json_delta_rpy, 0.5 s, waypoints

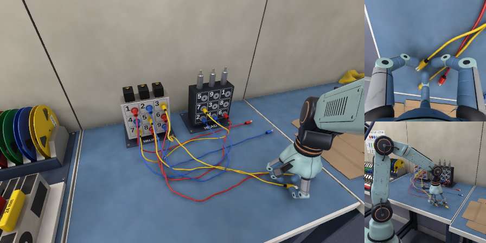R 270 -211 11, -3 -4 -100, 94 -33 -2, 27, tips 0 -21 133, 19 11 132, -18 11 132. Base. Head -18 38. Camera 76 183 488, 75 -24 -62, -31 -95 0

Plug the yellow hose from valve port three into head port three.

{"arm": {"position": {"x": 0.2, "y": -3.2, "z": -12.8}, "rotation": {"roll": 0.0, "pitch": 0.0, "yaw": -1.0}, "thumb": {"thumb_x": 0.0, "thumb_y": -0.7, "thumb_z": -0.1}, "index": {"index_x": -0.1, "index_y": -0.1, "index_z": 0.1}, "middle": {"middle_x": -0.3, "middle_y": 0.5, "middle_z": 0.3}}, "base": {"forward": 0.1, "left": 0.0, "turn_left": 0.0}}
